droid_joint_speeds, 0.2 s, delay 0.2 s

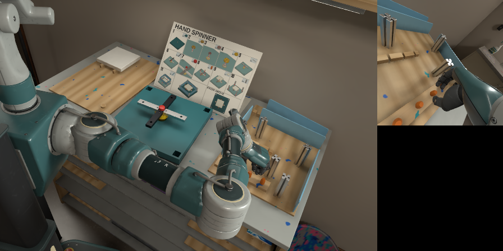R joints 84 114 -97 117 48 -76 93, 288 -591 913, 0 0 -100, 17 -99 0, 25, tips 15 27 125, 23 67 126, 6 67 125, -10 40 66, -22 40 59. Torso joints 670. Base. Camera -406 -443 1708, 72 9 -68, 20 -98 9

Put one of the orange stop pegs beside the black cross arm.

[-0.04, -0.03, -0.10, -0.03, -0.07, 0.09, 0.10, 0.74, 0.000, 0.000, 0.000, 0.000, 0.000, 0.000, 0.000, 0.000, 0.000, 0.000, 0.000, 0.000, 0.000, 0.000, 0.000, 0.000, 0.000, 0.000, 0.00]
